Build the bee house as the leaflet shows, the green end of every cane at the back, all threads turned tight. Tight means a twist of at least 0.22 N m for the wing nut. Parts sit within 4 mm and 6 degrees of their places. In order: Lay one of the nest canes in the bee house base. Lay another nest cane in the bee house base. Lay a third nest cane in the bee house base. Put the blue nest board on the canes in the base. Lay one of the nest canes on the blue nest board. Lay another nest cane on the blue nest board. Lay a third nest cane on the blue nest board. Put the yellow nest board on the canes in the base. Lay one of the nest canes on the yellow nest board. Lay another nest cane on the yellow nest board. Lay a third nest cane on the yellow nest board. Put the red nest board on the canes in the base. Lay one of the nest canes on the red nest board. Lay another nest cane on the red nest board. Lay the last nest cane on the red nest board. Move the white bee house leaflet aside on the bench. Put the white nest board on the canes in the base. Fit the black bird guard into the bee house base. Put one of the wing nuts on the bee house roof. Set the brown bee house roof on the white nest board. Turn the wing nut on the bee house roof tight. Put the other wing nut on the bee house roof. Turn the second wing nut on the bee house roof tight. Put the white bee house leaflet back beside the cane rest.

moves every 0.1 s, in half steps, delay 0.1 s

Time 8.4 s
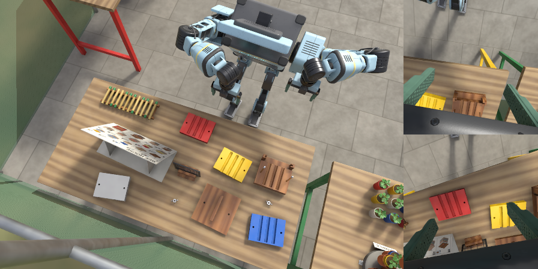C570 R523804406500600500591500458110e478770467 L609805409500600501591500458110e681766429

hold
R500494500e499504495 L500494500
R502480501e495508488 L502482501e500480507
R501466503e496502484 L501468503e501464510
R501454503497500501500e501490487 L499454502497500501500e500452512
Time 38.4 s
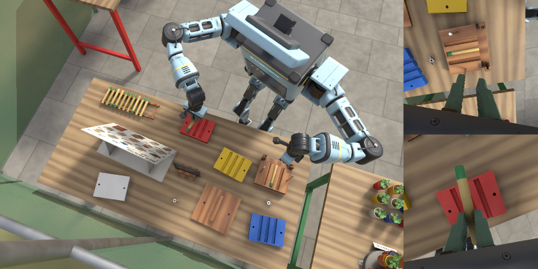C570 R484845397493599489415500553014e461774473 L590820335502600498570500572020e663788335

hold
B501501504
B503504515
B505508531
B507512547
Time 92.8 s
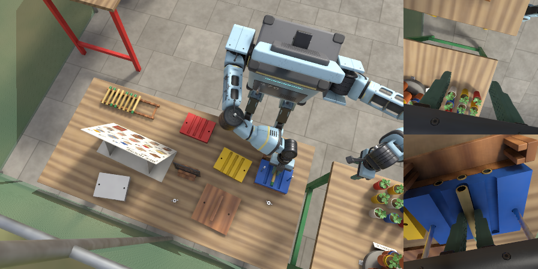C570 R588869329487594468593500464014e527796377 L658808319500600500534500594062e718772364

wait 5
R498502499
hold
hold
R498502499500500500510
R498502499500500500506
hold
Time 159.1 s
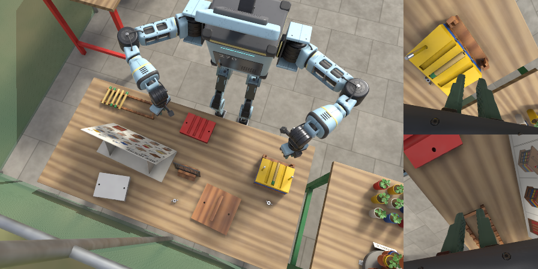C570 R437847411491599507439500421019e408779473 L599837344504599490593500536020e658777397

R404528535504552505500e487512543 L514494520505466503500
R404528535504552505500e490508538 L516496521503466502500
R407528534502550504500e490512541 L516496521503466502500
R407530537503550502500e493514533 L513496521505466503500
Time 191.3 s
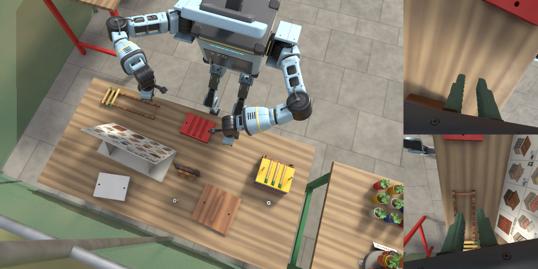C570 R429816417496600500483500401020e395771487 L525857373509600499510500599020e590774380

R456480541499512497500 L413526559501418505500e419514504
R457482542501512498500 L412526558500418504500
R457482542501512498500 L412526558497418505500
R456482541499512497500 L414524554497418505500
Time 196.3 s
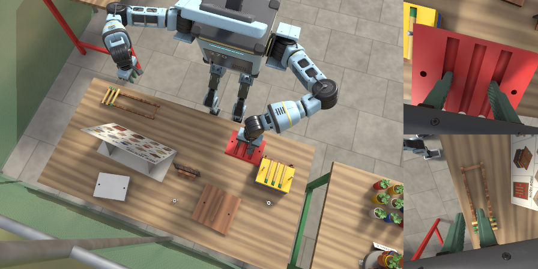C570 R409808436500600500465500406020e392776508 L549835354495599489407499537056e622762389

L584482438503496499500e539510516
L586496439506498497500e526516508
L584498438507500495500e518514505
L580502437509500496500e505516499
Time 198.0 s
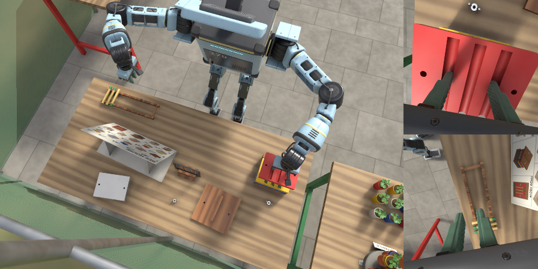C570 R409808436500600500465500406020e392775508 L587840327499600500407499536056e630771390

L500522500
L500524500502500501500
L498524499
L498520499
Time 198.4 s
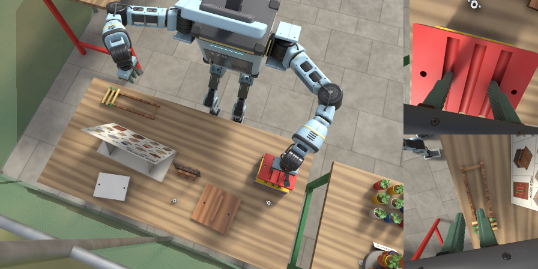C570 R409808436500600500465500406020e392775508 L587845327498600501407498536056e630773389

L500510500
hold
hold
L499512502
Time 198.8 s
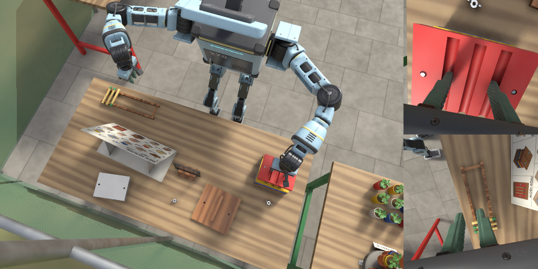C570 R409808436500600500465500406020e392775508 L587847327498600501407498536056e630774389

L500528500
L500546500
L500554500
L500546500
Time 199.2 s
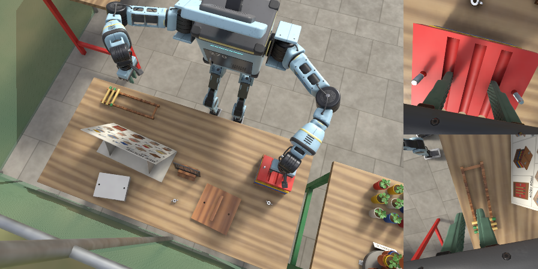C570 R409808436500600500465500406020e392775508 L587856327498600501407498536056e629779388

L500530500
L500514500
hold
hold
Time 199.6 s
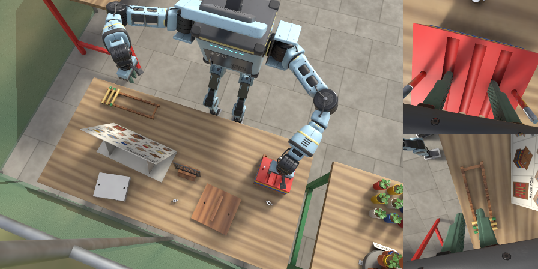C570 R409808436500600500465500406020e392775508 L587860327499600501407499536056e628780387

hold
L500502500499500502510
L500502500499500502506
hold
hold
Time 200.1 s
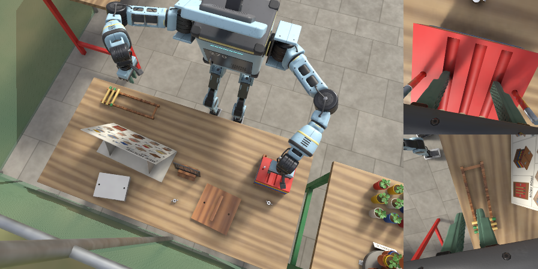C570 R409808436500600500465500406020e392775508 L587861327499600500407499536062e628780387

L499498502
L499484502e500490500
L500468500e501480503
L500448500
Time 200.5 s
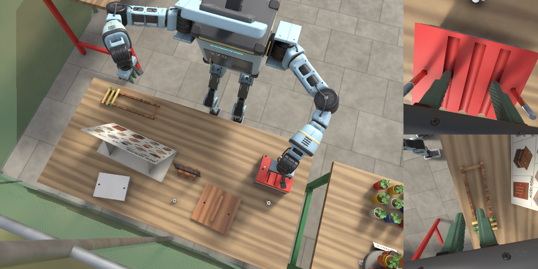C570 R409808436500600500465500406020e392775508 L587858327498600500407498536062e629779388

R497504501500502500500 L501436503502502501500
R485516498501512503500 L502428508500512500500
R470532496503524506500 L505430519500526500500
R451554497506542510500 L506452534501542498500
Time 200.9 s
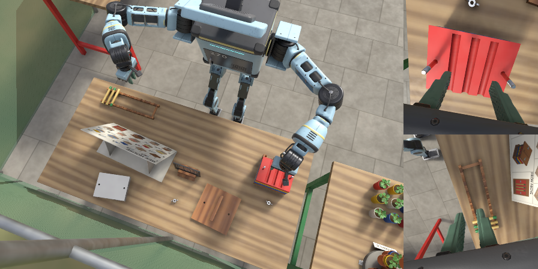C570 R405812436498600501456500410020e392776509 L587842329498600500411498545062e632772391

R435574497509558512500 L509478544499556497500
R429582496510564510500 L510490547498562499500
R429580499507564508500 L511490545500562500500e536496525
R431580504503562506500e498514496 L511492545500562500500e532496525
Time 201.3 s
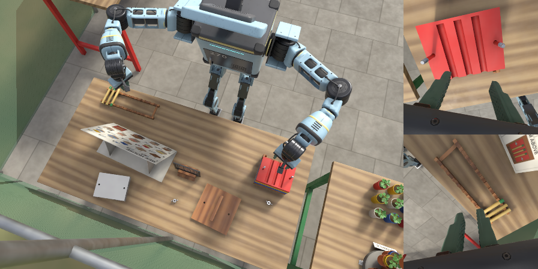C570 R392827435493599509424501435020e391779507 L589839338499600500435499576062e639772395

R431582509502560504500 L510490547500562500500
R431580511501560503500 L510488547498560499500
R433582512502560501500 L511488545499560497500
R431582511502560501500 L511490545501560498500
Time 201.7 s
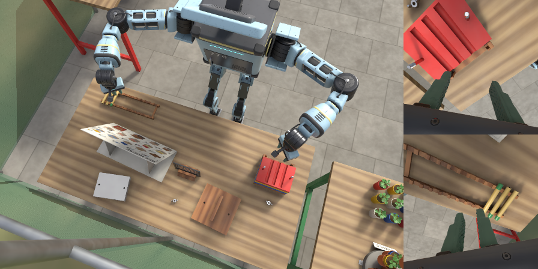C570 R377845437497599514403500477020e391783506 L591836348500600500477500597062e646772401

R432580510503558502500 L511490545500558500500
R439574506504554500500 L510490543500556500500e528504528
R446566506504550500500 L509492537500550500500
R459550504503538502500 L506494526500538500500
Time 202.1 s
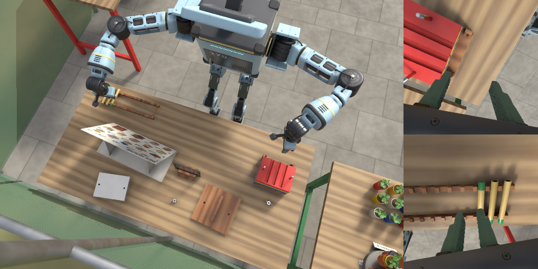C570 R363862439504598517402501520020e391788499 L593834358500600500520500598062e652774406

R473534503502522501500 L503498518500524500500
R488514500500510500500 L502498508
L501500503501502498500
L500500500
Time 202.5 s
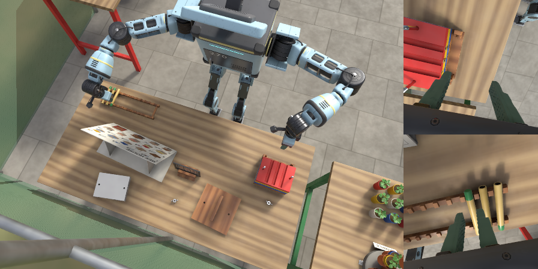C570 R358868440507598518406500535020e392791493 L594833361500600500535500594062e655775409

L500500500500500500500
R500500500
R501510505
R505522512
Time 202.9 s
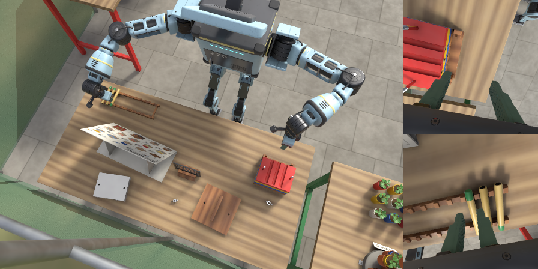C570 R358868440507598518406500535020e392791493 L594833361500600500535500594062e655775409

R508540518500502500500
R507550520
R505546515
R501532505
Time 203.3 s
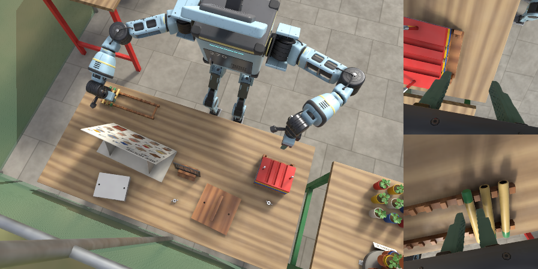C570 R359878444507598518407500536020e392795495 L594833361500600500535500594062e655775409

R500516500
hold
R500500500
hold
R500500500500500500480
hold
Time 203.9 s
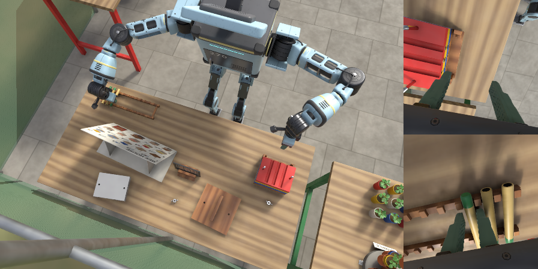C570 R360881444507598518407500536020e392796495 L594833361500600500535500594062e655775409

hold
hold
R500498500
R500486500
R504470498
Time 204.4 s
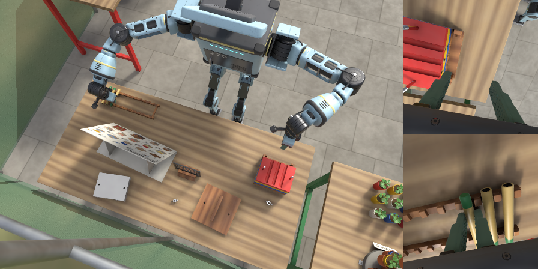C570 R360880444507598518407500536014e392796495 L594833361500600500535500594062e655775409

R520452489500498500500
R540442479498494499500e496470516
R561442466497492501500
R576448456497490501500
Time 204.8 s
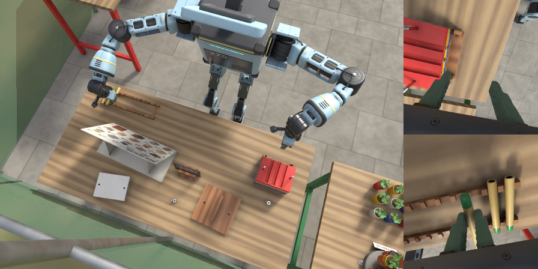C570 R364871441506598517406500534014e391791498 L594833361500600500535500594062e655775409

R582452450497490501500
R583456451498490499500
R583454451497490501500
R584454454496490500500
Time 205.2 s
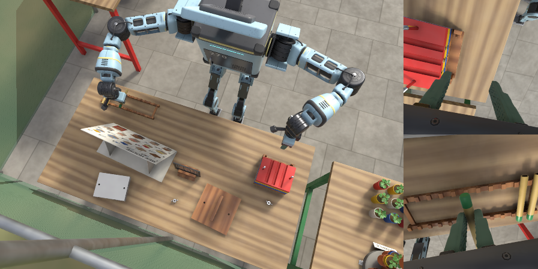C570 R382860431504599515404500526014e391787497 L594833361500600500535500594062e655775409

R583454451496490500500e506478469
R582454453496490500500e509476461
R583452451496490500500e510478458
R584454454496492500500e512480454
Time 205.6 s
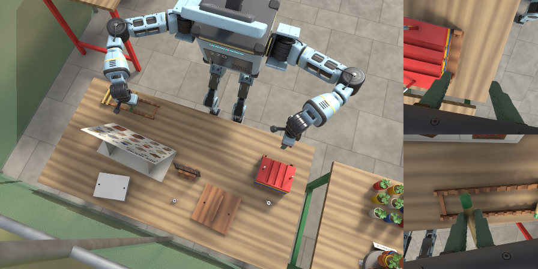C570 R402848419502599512402500518014e393782488 L594833361500600500535500594062e655775409

R578458457e514480451
R569466461
R552476470500502500500
R534484480500504500500
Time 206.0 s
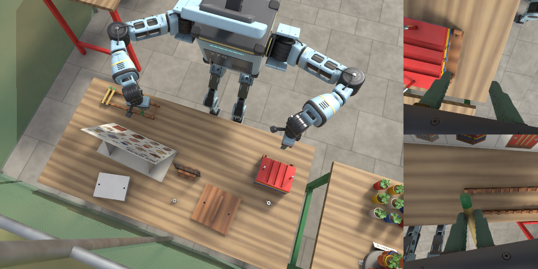C570 R417840411501599510401500515014e396779480 L594833361500600500535500594062e655776409

R517494491
hold
hold
hold
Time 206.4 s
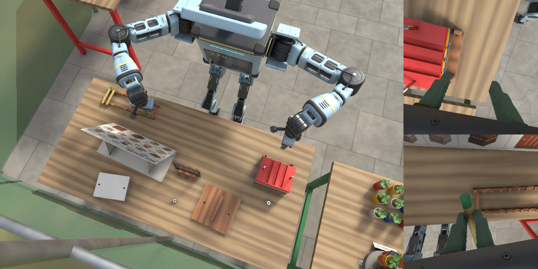C570 R422838409502599510401500517014e397778476 L594833361500600500535500594062e655775409

B502500505
B506499515
B511498527
B515498537
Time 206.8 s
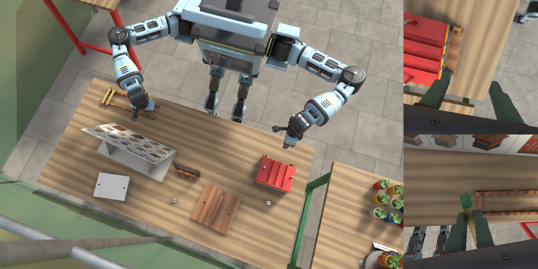C570 R425838402501599510401500513014e397778468 L599833362500600500531500595062e657775412

B518498546
B521498554
B524497562
B526497568
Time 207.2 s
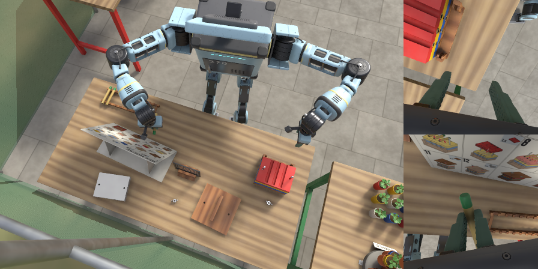C570 R435838380500599511400500499014e398778447 L613833364500600500518500598062e663775420

R499500497 B528497573
B530497576
B530497577
B530498577
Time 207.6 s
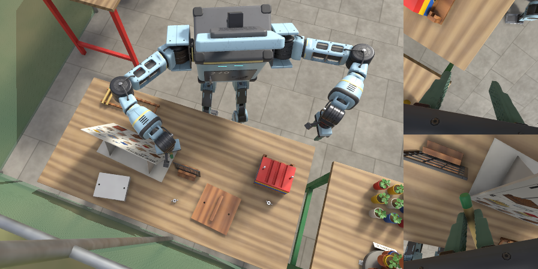C570 R458838348497599510403500476014e407778406 L635833373500600500495500600062e671775439

B530498575
B528497572
B526497567
B524498561
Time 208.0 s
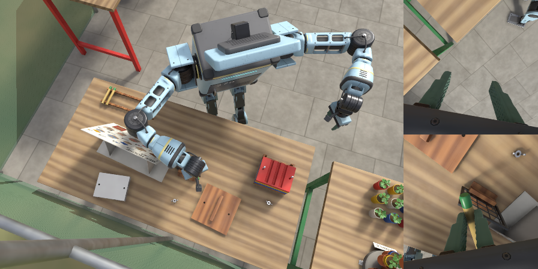C570 R488838322495599510411500455014e425778366 L655833387500600500473500596062e675775459

B521498554
B517498546
B514498536
B510499526
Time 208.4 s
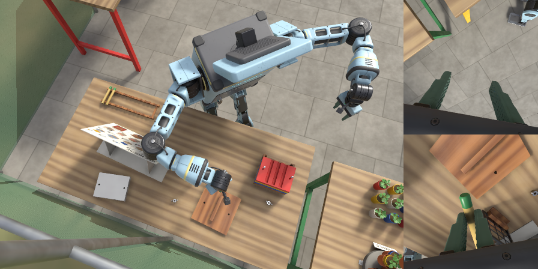C570 R512838309494599509419500441014e445778340 L667833399500600500458500591062e675775475

B506499515
hold
hold
R513494505500502500500 B500500500
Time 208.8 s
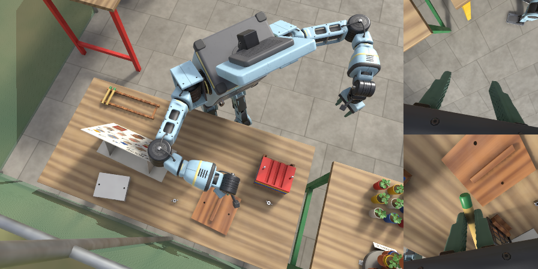C570 R518838306493599508421500438014e452778333 L669833402500600500454500589062e674775479

R532490509502506501500
R558486515503516502500
R577484523507526504500
R591482529509536505500
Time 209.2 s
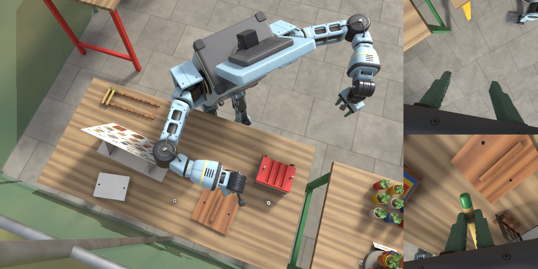C570 R528836309493599511416500445014e457777331 L669833402500600500454500589062e674775479

R600486530509546505500
R606494528509550505500e592490493
R609500528506552501500
R608504525503552499500
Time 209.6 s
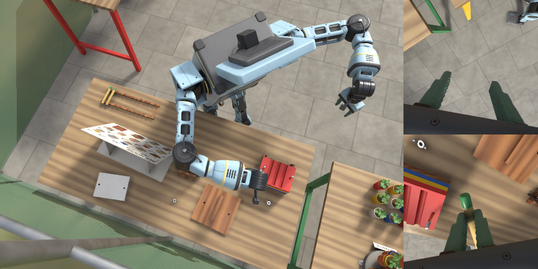C570 R553833316496598521402499482014e482775328 L669833402500600500454500589062e674775479

R609508523498552499500
R607514522498552499500
R604522520496550500500
R584536514496542500500
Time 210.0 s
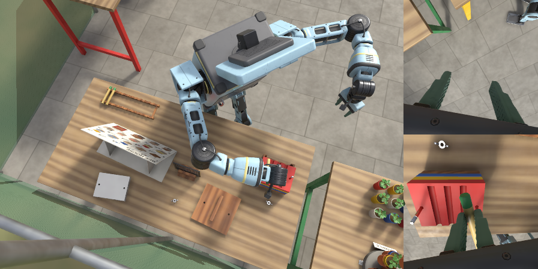C570 R574836321503598521401500517014e496776330 L669833402500600500454500589062e674775479

R561546510496530500500
R532546505498516499500
R511536502
R501520498
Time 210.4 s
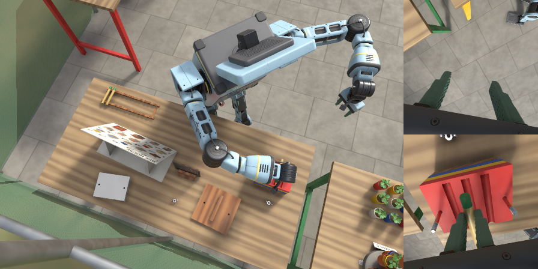C570 R586846323506598518406500535014e508782332 L669833402500600500454500589062e674775479

hold
hold
hold
R497510501
R498522503
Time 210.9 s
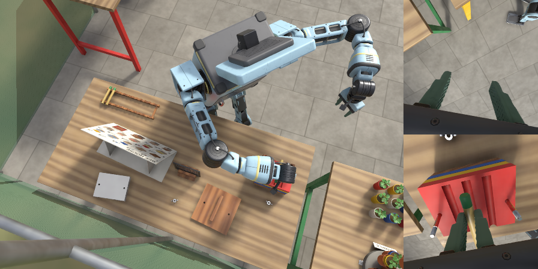C570 R586847323507598518406500535014e508782332 L669833402500600500454500589062e674775479

R498536503
R499542502500502500500
R499538502
R500526500
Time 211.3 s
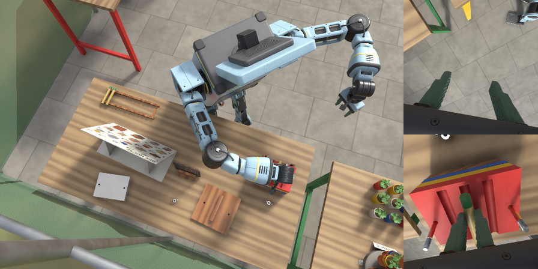C570 R585854323507598518407500536014e508786332 L669833402500600500454500589062e674775479

R500514500
hold
R500500500
hold
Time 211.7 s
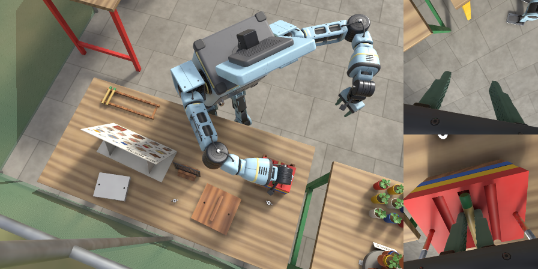C570 R585857323507598518407500536014e508788332 L669833402500600500454500589062e674775479

R500500500500500500510 L500500500500500500460
R500500500500500500506 L500500500500500500460
L500500500500500500466
hold
hold
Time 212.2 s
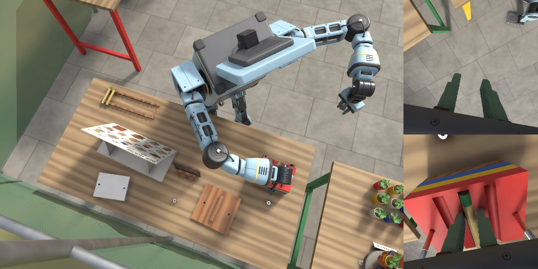C570 R585857323507598518407500536020e508788332 L669833402500600500454500589020e674775479

hold
R500498500
R500486500
R500472500
R500454500
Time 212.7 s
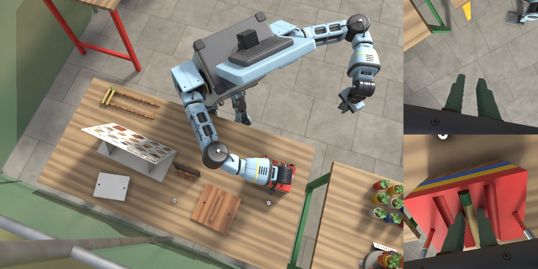C570 R585856323507598518407500536020e508787332 L669833402500600500454500589020e674775479

R499438502500498500500 L498500499
R494424503500490500500 L485502494499504502500
R482424508500478500500 L469506487498510503500
R463436513500458500500e470460496 L442512473497518505500
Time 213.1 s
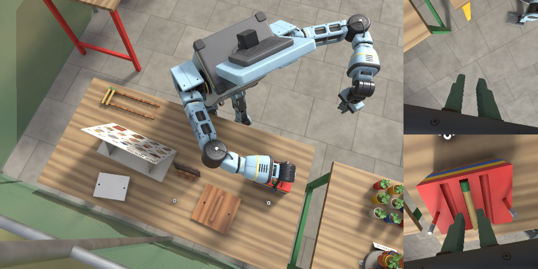C570 R585843324506598518406500533020e506780332 L668833401500600500455500589020e674775479

R446454518499440502500 L416516461499524506500
R440466521497434501500 L408520456498528508500
R441470519497434501500 L408520456497528510500e497486436
R442472517497432501500 L409520454497528510500e492482426
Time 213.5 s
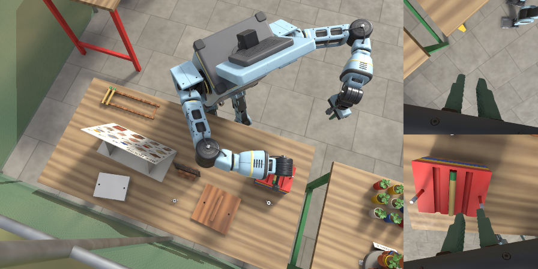C570 R574832327499599517400500493020e498773331 L652837394495600499471500596020e675773469

R443472516498432499500 L412522452498526508500
R446474510498438499500 L421524452499522506500
R452484507500446500500 L433526457499518506500
R466486503498460499500 L453516466500514504500
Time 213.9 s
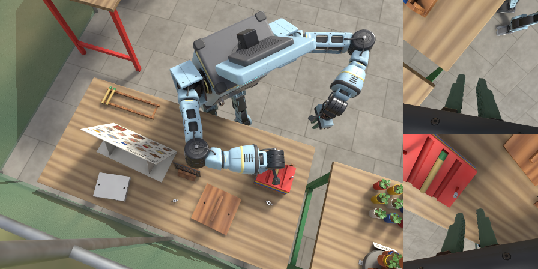C570 R560826331491599512419500441020e487770329 L630843382488599500492500600020e672771448

R477492503498474499500 L472510477499508502500
R489496503500488500500 L488504489499504502500
L497502498
hold
